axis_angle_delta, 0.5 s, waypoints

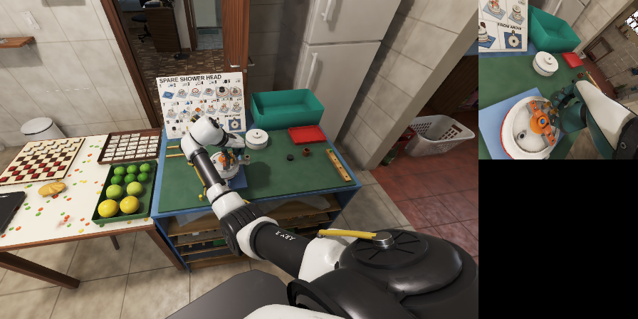R 562 -286 125, 1 -1 -100, 17 -99 1, 17, tips 15 31 124, 24 63 125, 6 63 125, -10 40 62, -21 39 56. Base. Camera 63 -42 701, 59 -33 -73, -48 -87 0

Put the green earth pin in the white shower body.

position: -4.7 -6.2 3.1; rotation: -0.22 0.02 -0.98 1.5; gripper: 1.7; thumb: 0.0 0.0 0.0; index: 0.0 0.0 0.0; middle: 0.1 0.0 0.0; ring: 0.0 -0.1 0.4; little: 0.0 0.0 0.4
base: 0.0 0.0 0.0
